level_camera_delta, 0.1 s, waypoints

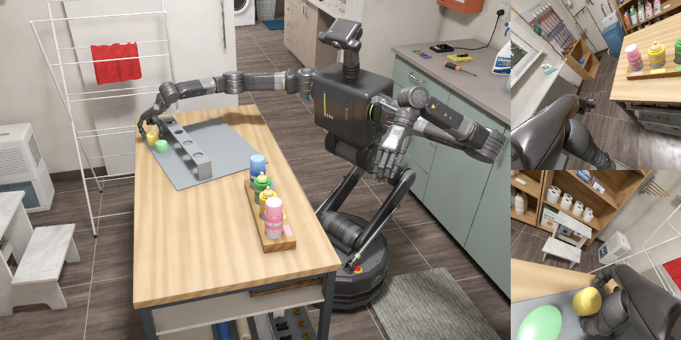R -475 895 1650, 0 100 0, -97 0 23, 68, tips 15 6 124, 24 89 126, 6 89 125, -10 40 66, -21 39 59. L 380 717 1077, 0 100 0, 59 0 81, 96, tips 15 12 123, 21 -106 124, 4 -106 125, -13 -107 122, -28 -104 102. Base. Camera 950, -1 55 83, 100 2 0

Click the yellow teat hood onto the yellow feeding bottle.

R500514501501500500499t500499500i500500500m500500500r500500500l500500500 L500500500500501500500 B500501500
